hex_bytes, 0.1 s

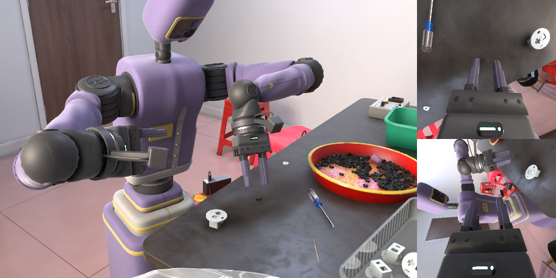R -74 234 538, 62 25 74, 10 91 -39, 34. L 100 366 682, 14 86 -48, -96 -1 -28, 24. Camera 1152, 0 38 93, 100 -1 0

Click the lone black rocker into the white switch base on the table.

8008008008008008007F07F97F27F98067FB7E4A53
